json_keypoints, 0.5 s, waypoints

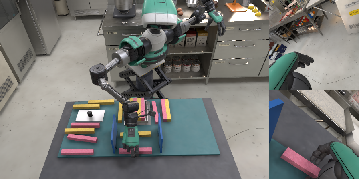R 551 -609 33, 0 0 -100, 73 -68 0, 35, tips 15 21 125, 24 72 125, 6 71 125, -10 40 66, -21 39 60. L 337 312 249, 0 0 -100, -100 0 0, 96, tips 15 12 123, 21 -106 124, 4 -106 125, -13 -107 122, -28 -104 102. Base. Camera 1005 -956 933, -58 47 -66, 66 75 -5
{"right": {"points": [551.8, -608.9, 152.7, 531.1, -590.6, 32.7, 571.7, -628.3, 32.8], "thumb": [14.9, 21.3, 124.6], "index": [23.7, 72.2, 125.1], "middle": [5.9, 71.3, 125.0], "ring": [-10.0, 40.2, 66.2], "little": [-21.3, 39.3, 59.6]}, "left": {"points": [337.3, 311.8, 369.4, 279.2, 311.9, 249.5, 395.2, 311.9, 249.4], "thumb": [15.1, 12.0, 123.1], "index": [21.1, -105.7, 124.2], "middle": [4.0, -106.2, 125.3], "ring": [-12.6, -106.9, 121.5], "little": [-28.2, -104.4, 102.2]}, "base": [0.0, 0.0, 0.000]}

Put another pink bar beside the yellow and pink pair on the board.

{"right": {"points": [551.7, -608.9, 151.6, 535.3, -594.3, 31.6, 567.6, -624.4, 31.6], "thumb": [14.9, 28.8, 124.6], "index": [23.7, 66.5, 125.1], "middle": [5.9, 65.1, 125.1], "ring": [-10.0, 40.2, 66.7], "little": [-21.4, 39.4, 59.2]}, "left": {"points": [337.2, 312.0, 369.4, 279.2, 312.0, 249.4, 395.2, 312.1, 249.4]}}
